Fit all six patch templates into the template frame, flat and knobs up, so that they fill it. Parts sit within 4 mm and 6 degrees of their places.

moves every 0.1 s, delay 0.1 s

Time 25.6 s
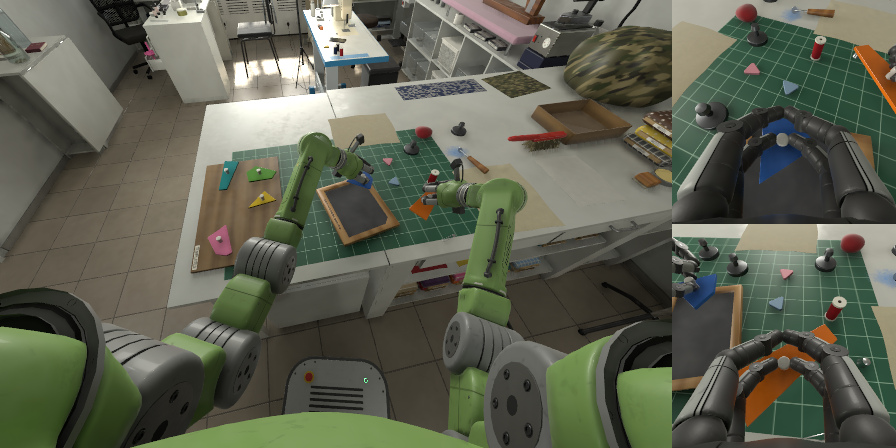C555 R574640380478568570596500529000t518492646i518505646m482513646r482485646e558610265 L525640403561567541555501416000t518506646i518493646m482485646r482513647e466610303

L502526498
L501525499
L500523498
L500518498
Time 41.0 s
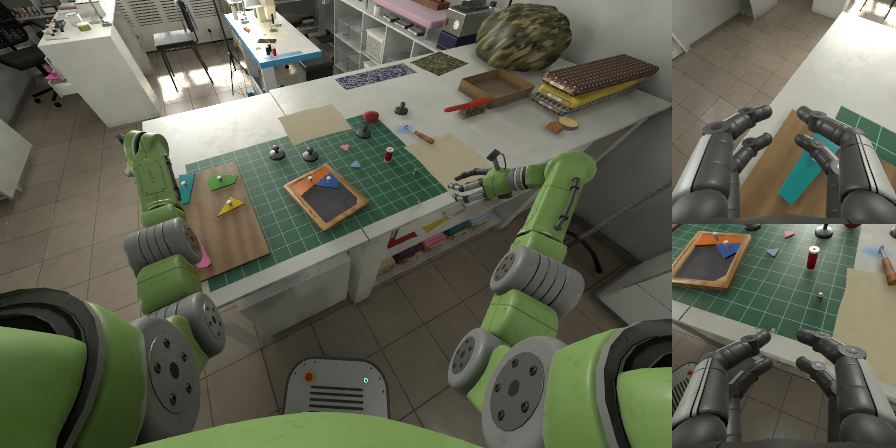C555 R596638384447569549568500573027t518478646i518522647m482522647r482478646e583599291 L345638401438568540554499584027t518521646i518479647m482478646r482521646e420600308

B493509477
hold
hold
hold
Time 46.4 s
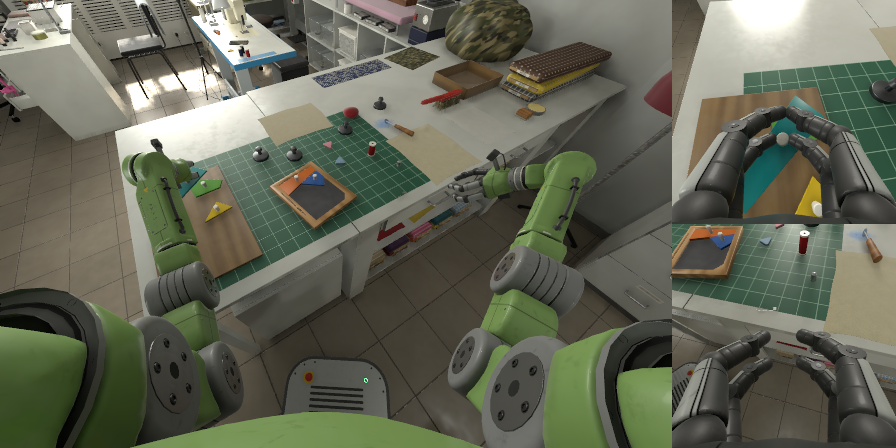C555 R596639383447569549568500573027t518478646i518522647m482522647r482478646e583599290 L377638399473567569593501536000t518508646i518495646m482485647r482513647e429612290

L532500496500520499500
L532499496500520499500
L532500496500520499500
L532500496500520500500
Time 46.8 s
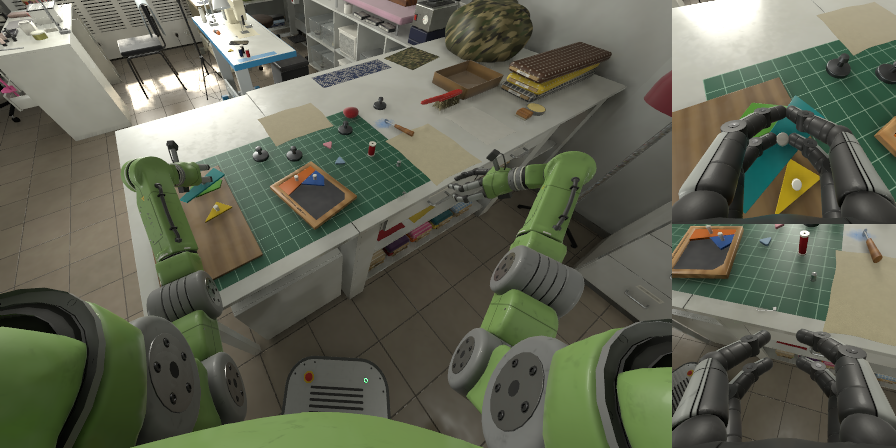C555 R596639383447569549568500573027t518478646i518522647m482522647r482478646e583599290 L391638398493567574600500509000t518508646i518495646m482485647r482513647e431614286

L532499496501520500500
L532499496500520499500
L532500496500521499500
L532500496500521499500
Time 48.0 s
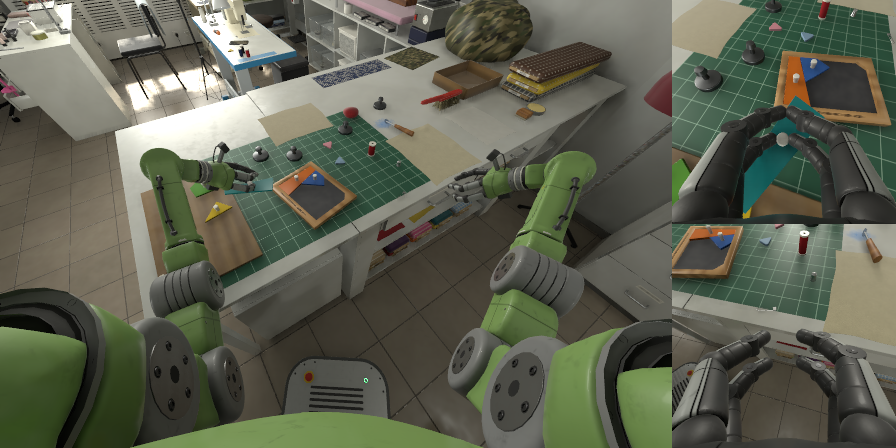C555 R596639383447569549568500573027t518478646i518522647m482522647r482478646e583599290 L433639393551568553572501431000t518508646i518495646m482485647r482513647e432611290

L532499496500519499500
L532499496500519500500
L532499496500520500500
L532499496500520500500
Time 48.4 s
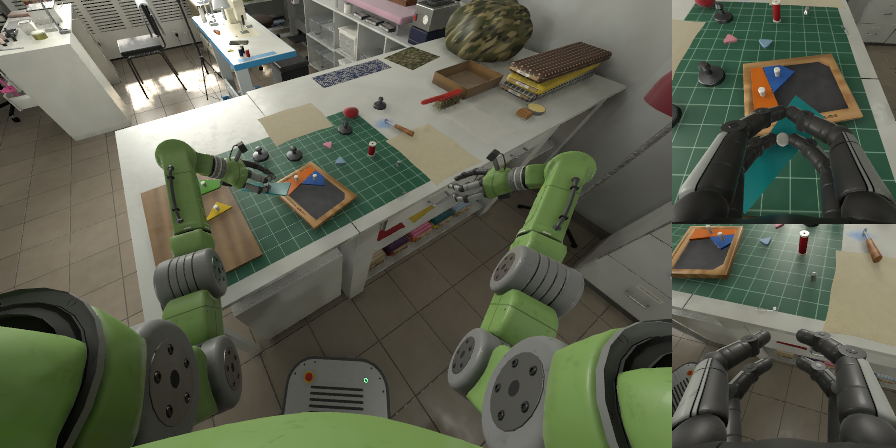C555 R596639383447569549568500573027t518478646i518522647m482522647r482478646e583599290 L447638392564567537550501413000t518508646i518495646m482485647r482513647e433608295

L531499496500519500500i500503498
L532499495500519500500
L532499495500520499500
L532499496500520499500
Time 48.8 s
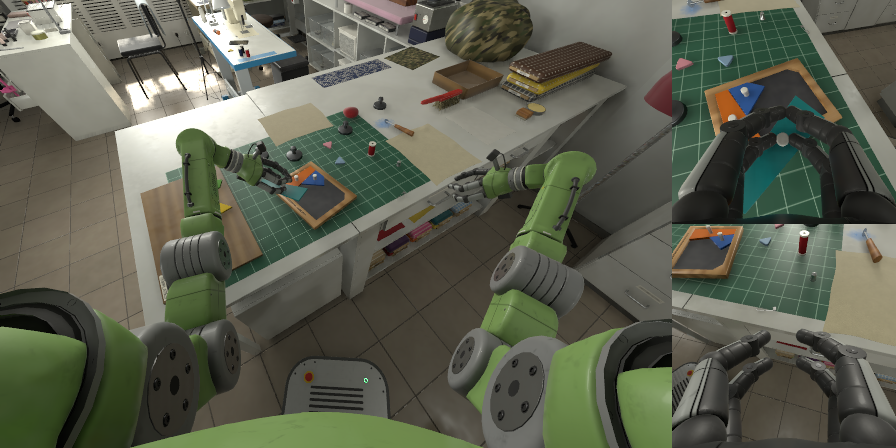C555 R596639383447569549568500573027t518478646i518522647m482522647r482478646e583599290 L461639389572567518524501403000t518508646i518495646m482485647r482513647e436603303

L531502496500519500500
L530508496500518501500
L525518496500515500500
L518525497500511500500
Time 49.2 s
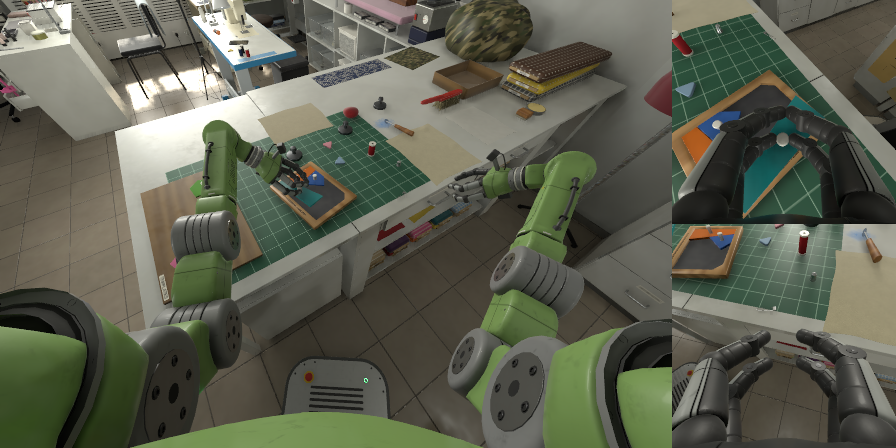C555 R596639383447569549568500573027t518478646i518522647m482522647r482478646e583599290 L474641388574567498497500400000t518508646i518495646m482485647r482513647e439598312

L509529497500506500500
L503527498
L500517498
hold
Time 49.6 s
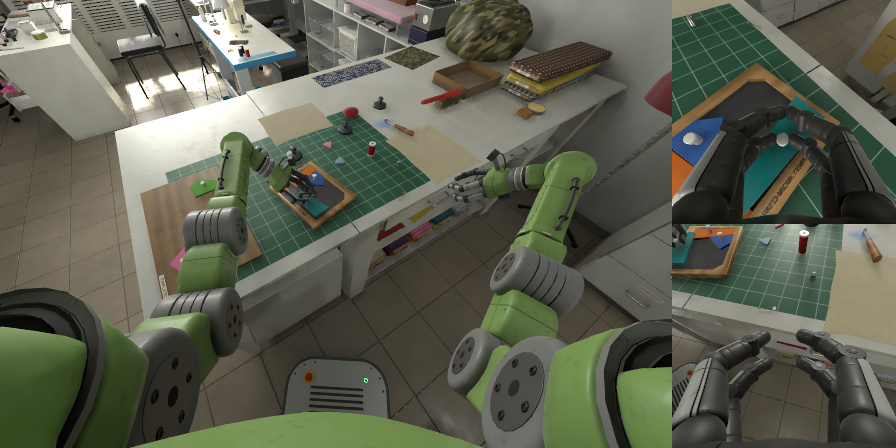C555 R596639383447569549568500573027t518478646i518522647m482522647r482478646e583599290 L478653387574567491489500401000t518508646i518495646m482485647r482513647e441600316

L499499499
hold
hold
L499499498501499500500e500506497
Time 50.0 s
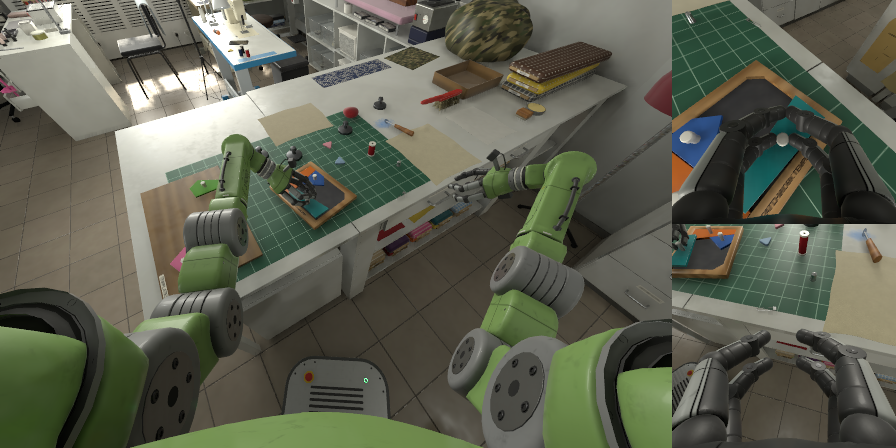C555 R596639383447569549568500573027t518478646i518522647m482522647r482478646e583599290 L478653387574567492489500401000t518508646i518495646m482485647r482513647e441601316

L498500497501497500500
L498501497
L499501498
L500504499
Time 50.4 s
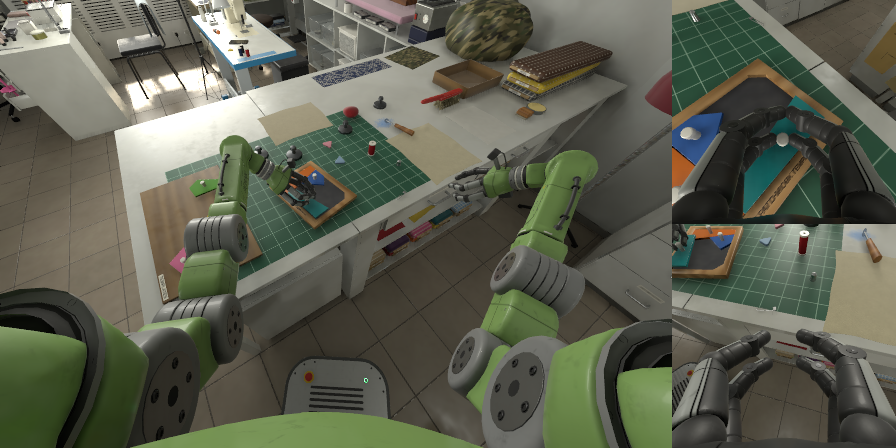C555 R596638383447569549568500573027t518478646i518522647m482522647r482478646e583599290 L477653387574567494492501400000t518508646i518495646m482485647r482513647e442603314

L500506499
L499505499
L499504498
hold
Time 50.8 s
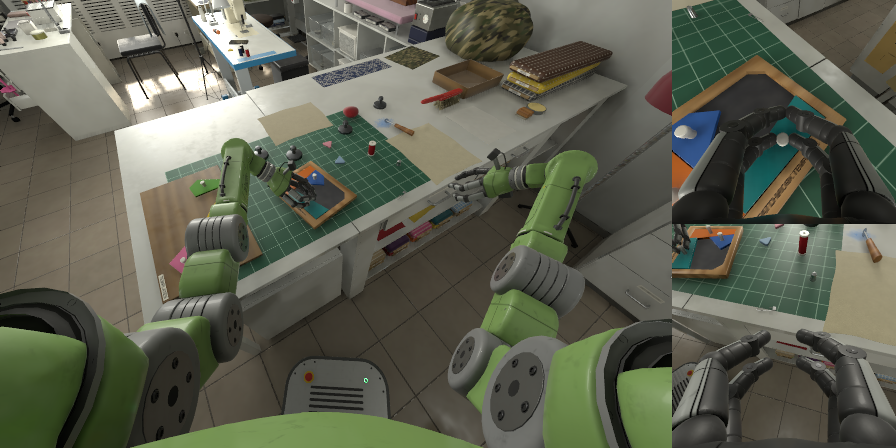C555 R596638383447569549568500573027t518478646i518522647m482522647r482478646e583599290 L477656387574567494491501400000t518508646i518495646m482485647r482513647e441604314

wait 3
Lt500498499m500505498
Lt500502500i500498500m500502499r500498499
Lt500510500i500489500m500497499r500504499
Lt500514501i500483501m500494500r500508500
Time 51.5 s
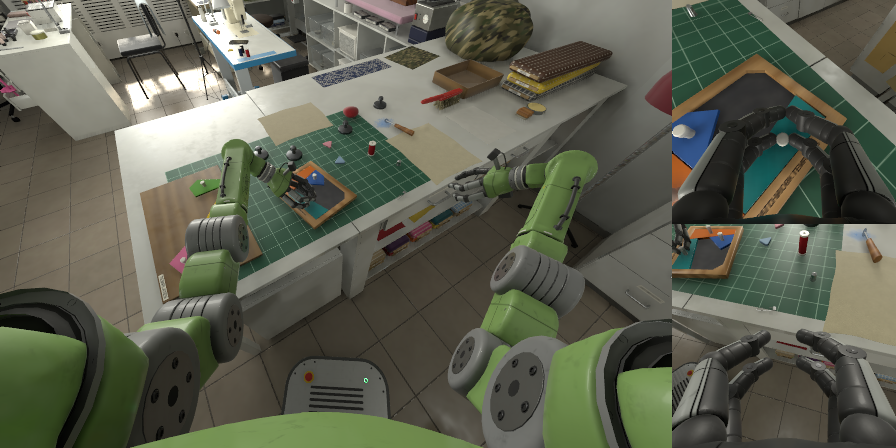C555 R596638383447569549568500573027t518478646i518522647m482522647r482478646e583599290 L477656387574567494492501400000t518509646i518494646m482484647r482513647e441604314

Lt500511500m500494500r500509500
Lr500506500
Li500497500
hold
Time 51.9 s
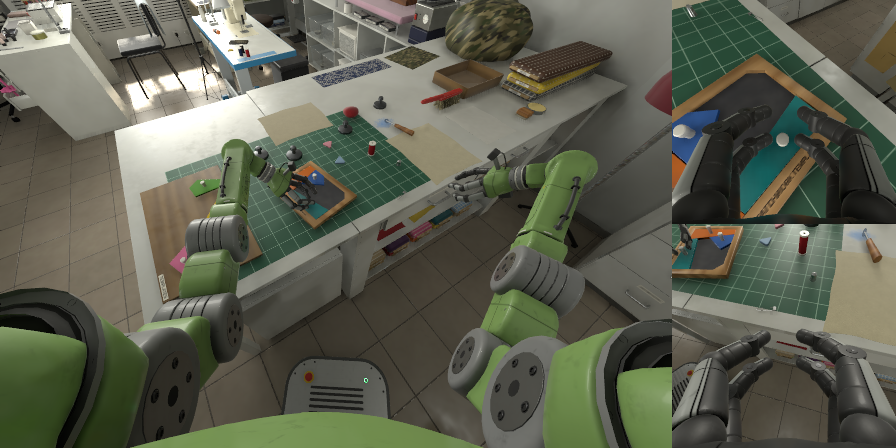C555 R596638383447569549568500573027t518478646i518522647m482522647r482478646e583599290 L477656387574567494492501400028t518522646i518478647m482478646r482522646e441604314

L500498499t500499500
R501499497 L500487499
R502498496 L501475498
R502498497 L505466496500498501500
L511465495500496501500
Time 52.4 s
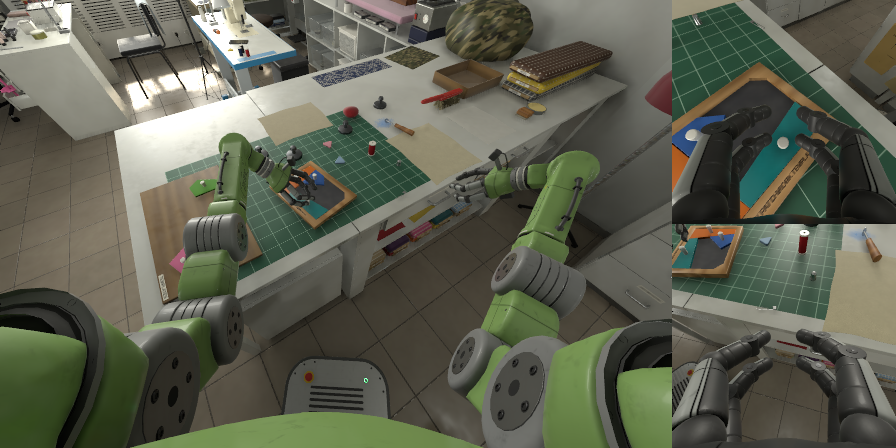C555 R596638382447569549568500573027t518478646i518522647m482522647r482478646e583599289 L478649387574568495492501400027t518521646i518478647m482478646r482522646e442602313

L523469493500493501500
L533478490499490502500
L537488489499489502500
L532495491499490502500
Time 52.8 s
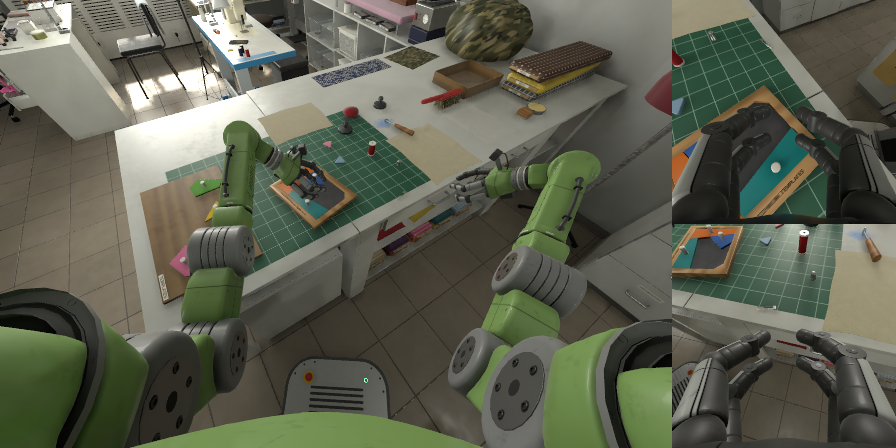C555 R597638383447569549568500573027t518478646i518522647m482522647r482478646e583599290 L488638384571570503504501400027t518521646i518478647m482478646r482522646e447602306

L519498494500494501500
L506499497
hold
hold
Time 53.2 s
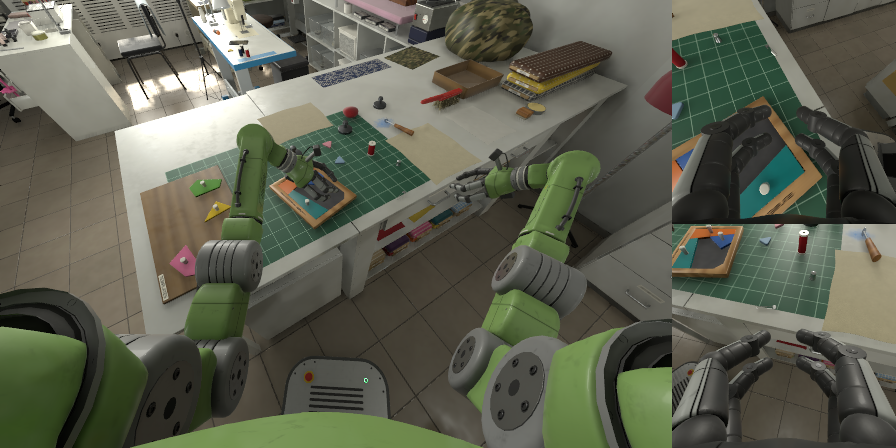C555 R596638383447569549568500573027t518478646i518522647m482522647r482478646e583599290 L495638383570571509512501401027t518521646i518478647m482478646r482522646e451604301

hold
hold
R499499498
R499498498
hold
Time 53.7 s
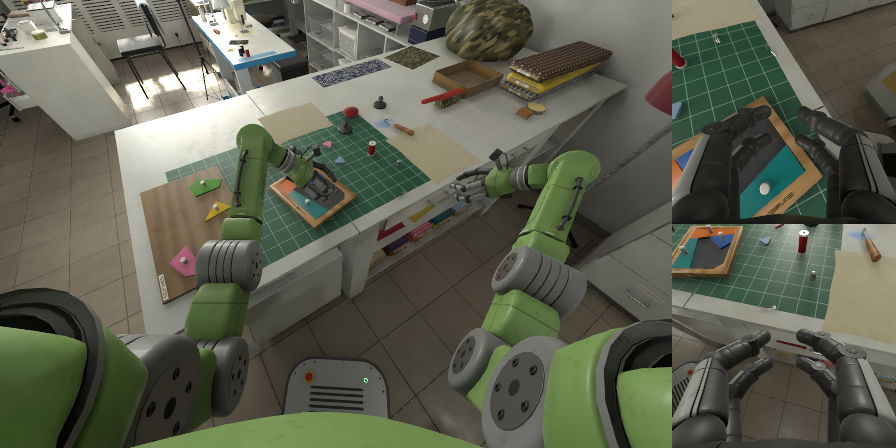C555 R596638383447569549568500573027t518478646i518522647m482522647r482478646e583599290 L495638383570571509511501401027t518521646i518478647m482478646r482522646e451604300

R499499498 L498500499
hold
hold
B500501502
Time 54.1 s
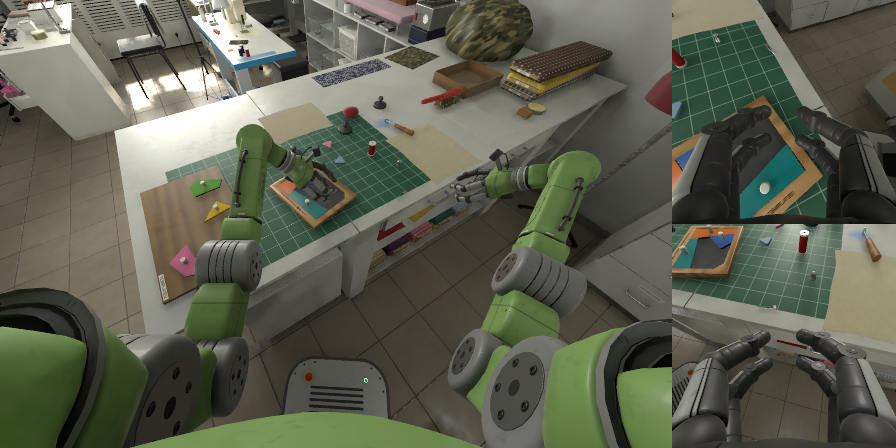C555 R596638382447569549568500573027t518478646i518522647m482522647r482478646e583599289 L495638383570571508511501401027t518521646i518478647m482478646r482522646e451604300

B500504509
B500508520
B499513532
B499517542
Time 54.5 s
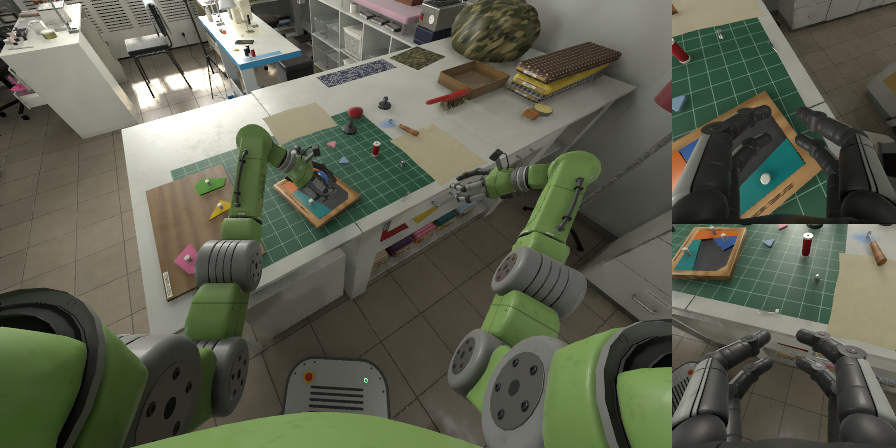C555 R596638382447569549568500573027t518478646i518522647m482522647r482478646e582599290 L494638383570571508511501401027t518521646i518478647m482478646r482522646e449604301

B499521551
L498499498 B499524559
B498527566
B497529572
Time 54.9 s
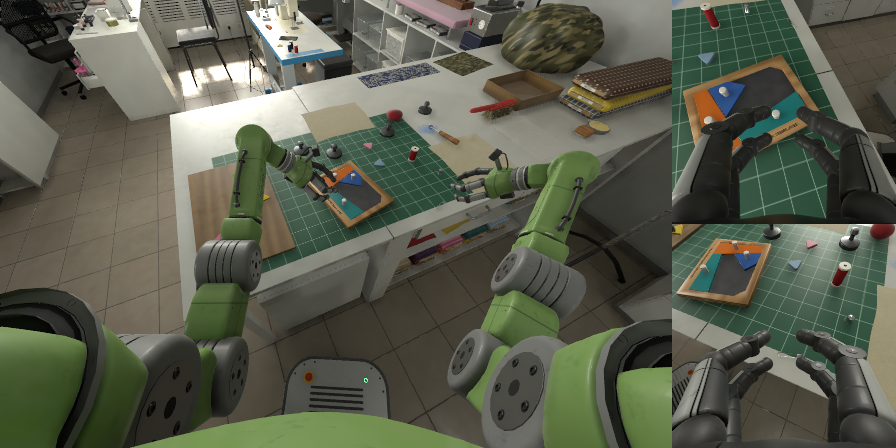C555 R596638382447569549568500573027t518478646i518522647m482522647r482478646e583599289 L494638382570571508511501401027t518521646i518478647m482478646r482522646e450604300

B497531578
B497533582
B497534583
B497534583
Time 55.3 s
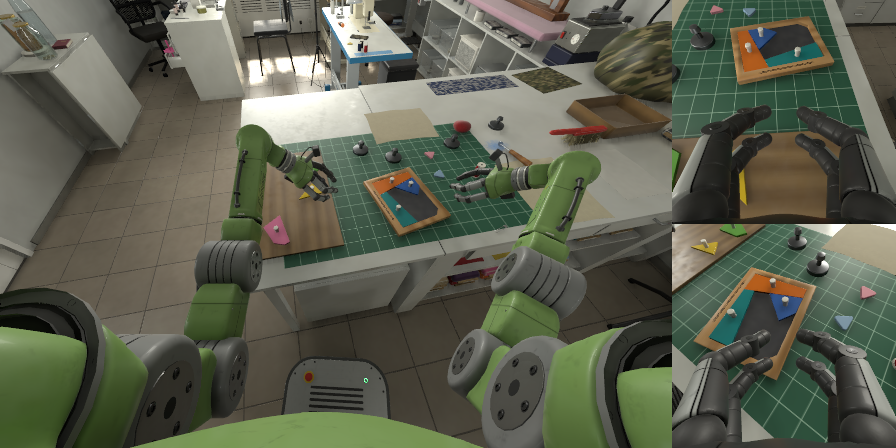C555 R596638382447569549568500573027t518478646i518522647m482522647r482478646e583599289 L495638382570571508511501401027t518521646i518478647m482478646r482522646e450605300

B497533581
B497532579
B497530575
B498528570
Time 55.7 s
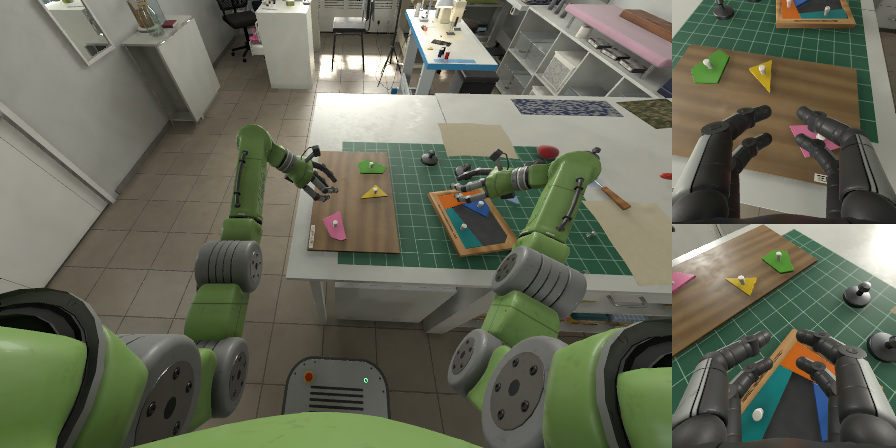C555 R597638382447570549568500573027t518478646i518522647m482522647r482478646e583599289 L495638382570571508511500401027t518521646i518478647m482478646r482522646e451605300

B498525563
B499522554
B499518545
B499514536
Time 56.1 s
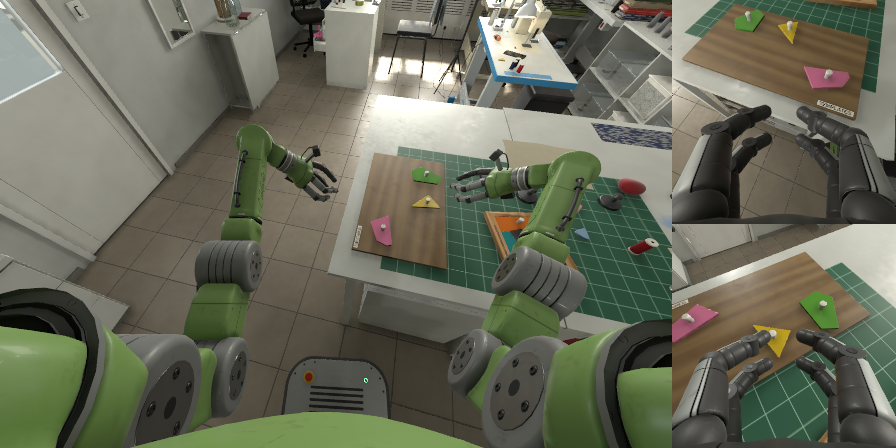C555 R597637382448570549568500573027t518478646i518522647m482522647r482478646e584599289 L495638382570571508511501401027t518521646i518478647m482478646r482522646e451605300

B499510525
B500506514
hold
hold
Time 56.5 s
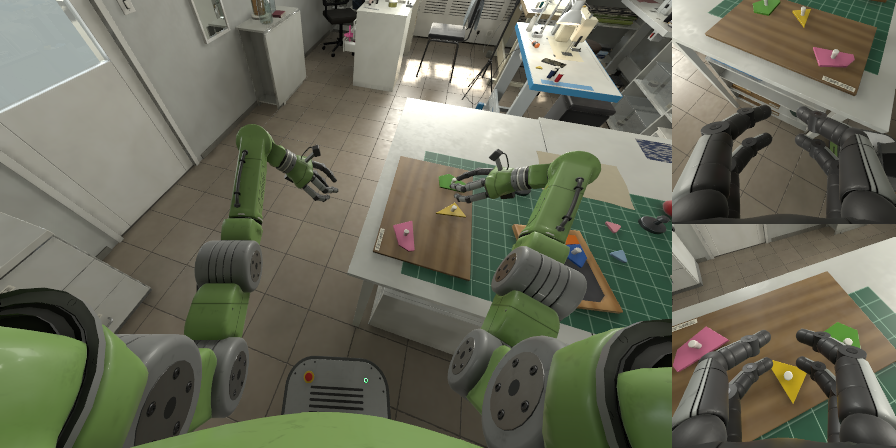C555 R597637382448570549568500573027t518478646i518522647m482522647r482478646e584599289 L495638382570571508511501401027t518521646i518478647m482478646r482522646e451605300

hold
hold
hold
hold
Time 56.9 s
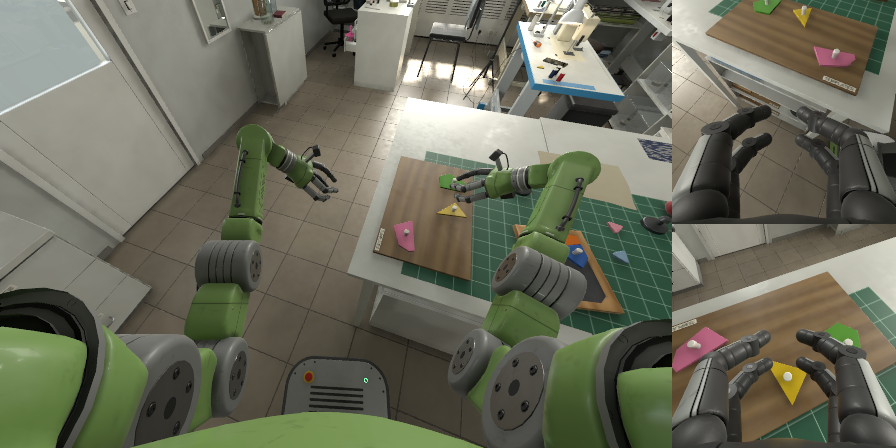C555 R596638382447569549568500573027t518478646i518522647m482522647r482478646e583599289 L495638382570571508511501401027t518521646i518478647m482478646r482522646e450605300

R502512497500501500500
R507526496500502500500
R507533496
R505530497
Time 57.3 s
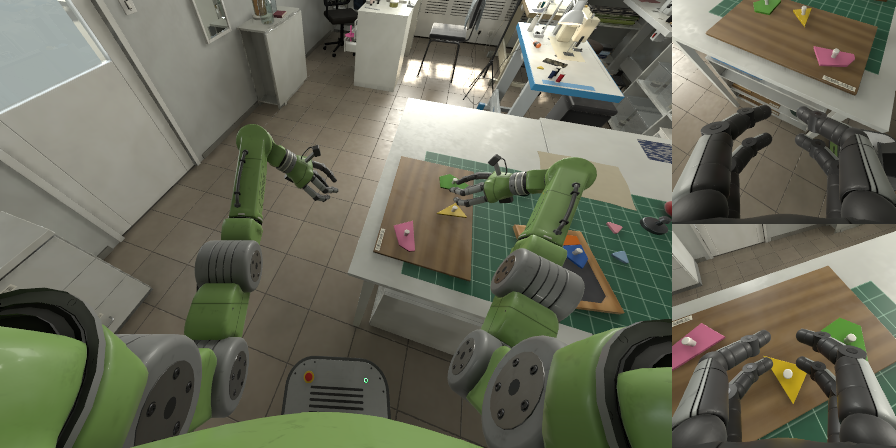C555 R598643382448569550569500572027t518478646i518522647m482522647r482478646e584601289 L495638382570571508511501401027t518521646i518478647m482478646r482522646e451605300

R502526498
R500522498
R499513498500501499500
hold
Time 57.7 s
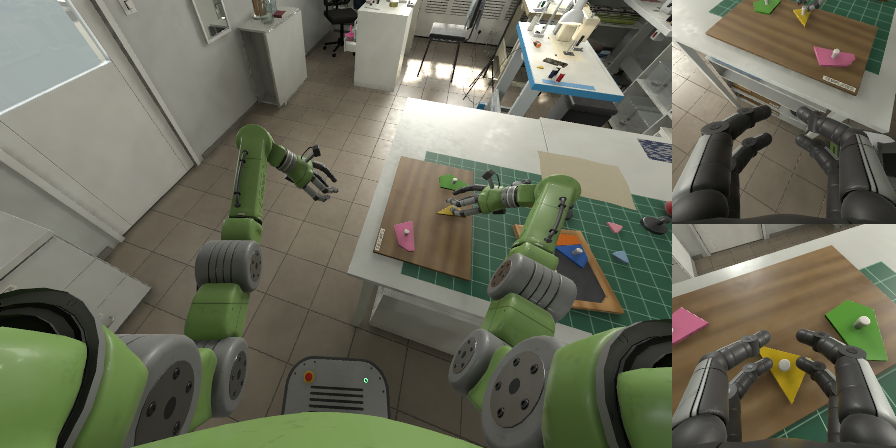C555 R599655381448569550569500572027t518478646i518522647m482522647r482478646e584605289 L495638382570571508511501401027t518521646i518478647m482478646r482522646e450605300

hold
hold
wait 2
R499499500
hold
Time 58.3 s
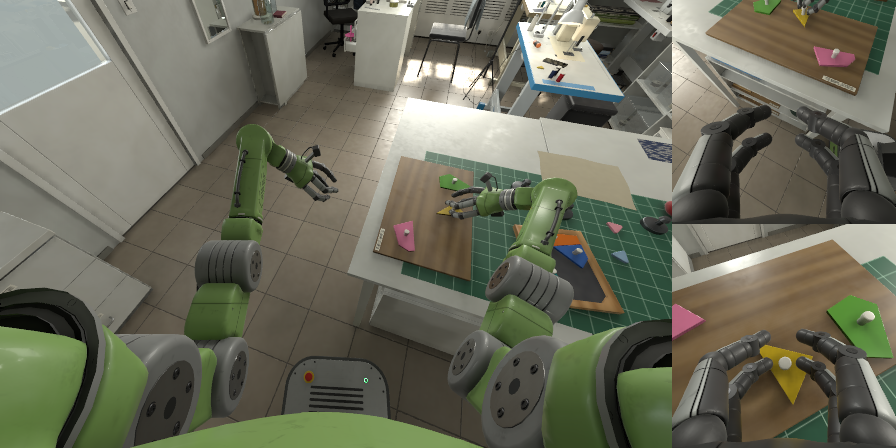C555 R599656381449570550570500572027t518478646i518522647m482522647r482478646e584606289 L495638382570571508511501401027t518521646i518478647m482478646r482522646e451605300

hold
hold
Rt500504501i500495500m500494500r500504501
Rr500504501
Rt500505500i500495500m500494500r500505500
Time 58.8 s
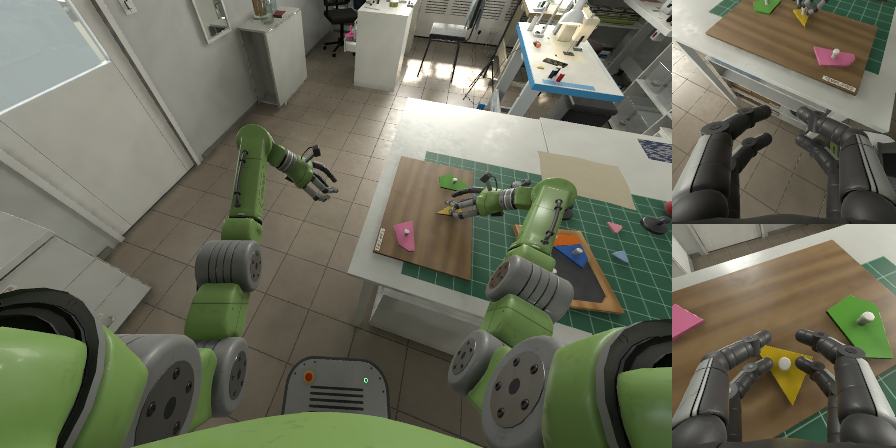C555 R599656381449570550570500572023t518480647i518519647m482519647r482480647e584606289 L495638382570571508511501401027t518521646i518478647m482478646r482522646e451605300

Rt500506500i500494500m500494500r500506500
Rt500506500i500495500m500494500r500506500
Rt500505500i500494500m500494500r500506500
Rt500506500i500494500m500499499r500501499
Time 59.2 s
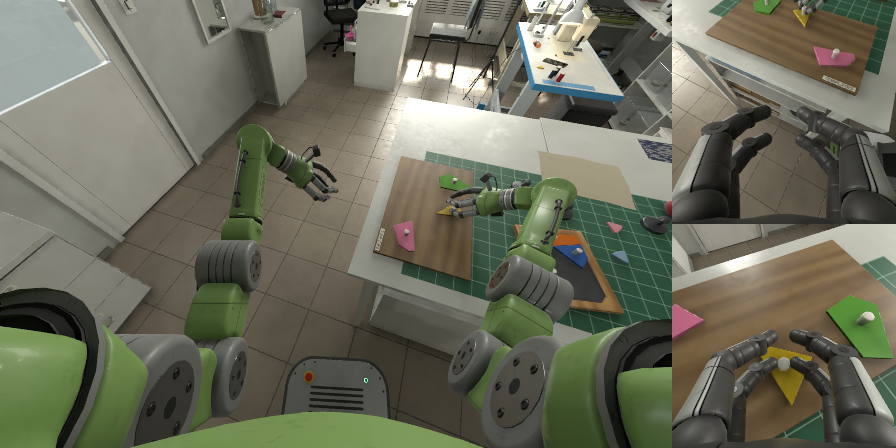C555 R599656381449570550570500572010t518487647i518513647m482514648r482485648e584606289 L495638382570571508511501401027t518521646i518478647m482478646r482522646e451605300

Rt500506500i500494500m500499499r500501499
Rt500506500i500494500
Rt500501499i500497499m500495499r500505499
Rt500503497i500493496m500490496r500510496
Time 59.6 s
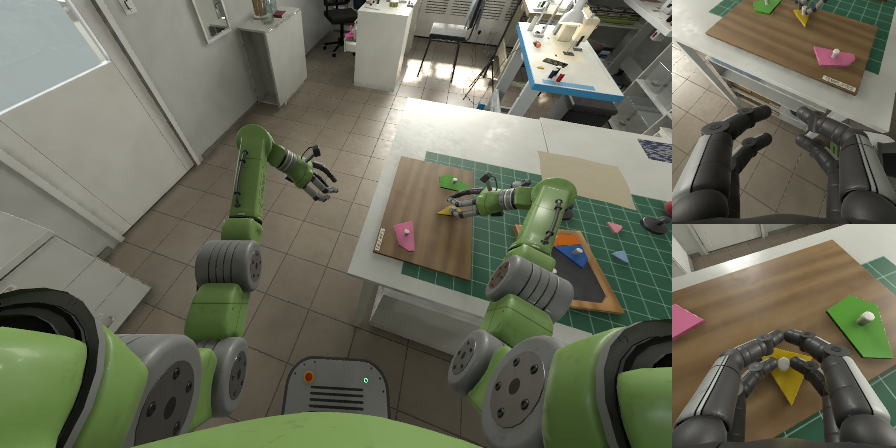C555 R599656381449570550570500572000t518493647i518507647m482514647r482485647e584606289 L495638382570571508511501401027t518521646i518478647m482478646r482522646e451605300

Rt500507496i500489494m500485494r500515494
Rt500505497i500493496m500489495r500511495
Rt500502499i500498499m500494498r500506498
hold
R499490499
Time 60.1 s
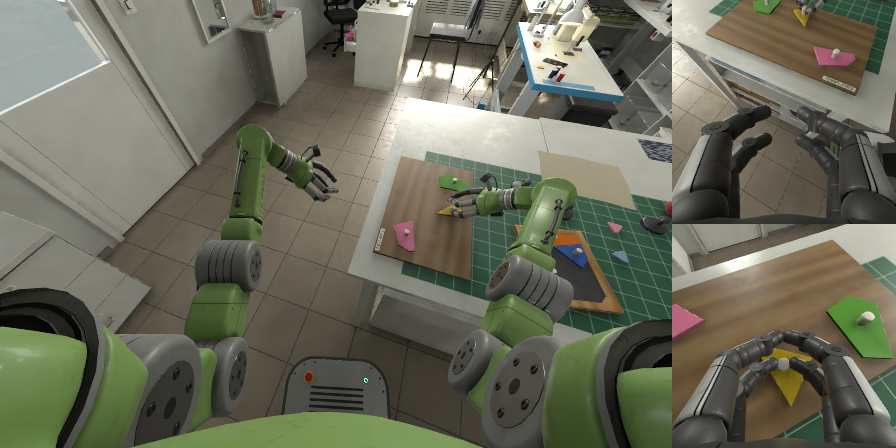C555 R599656381449570550570500572000t518493646i518506646m482513647r482486647e584606289 L495638382570571508511501401027t518521646i518478647m482478646r482522646e451605300

R499476499r500507498
R502465497500502500500
R506460493500506500500
R512466489500510500500
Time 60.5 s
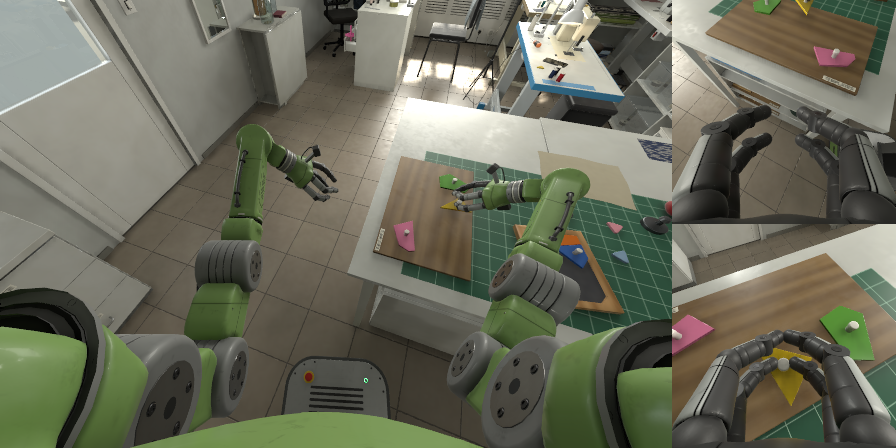C555 R600646381450570552572500570000t518493646i518506646m482513647r482486647e584603288 L495638382570571508511501401027t518521646i518478647m482478646r482522646e451605300

R518477485500515500500
R523488482500518501500
R524495481500519501500
R523498482500519500500
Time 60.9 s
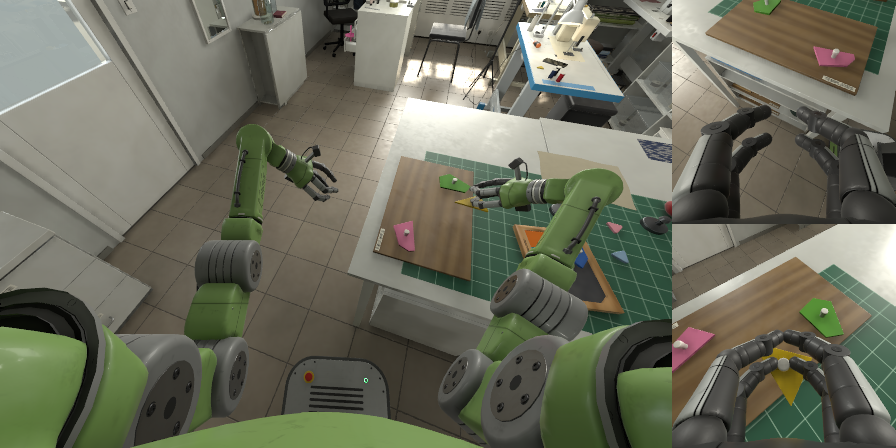C555 R609638375463569561585500552000t518493646i518506646m482513647r482486647e581602281 L495638382570571508511501401027t518521646i518478647m482478646r482522646e451605301

R523500482500519500500
R524499481500519500500
R523499481500519500500
R523499481500519500500e491512486 Le500499501
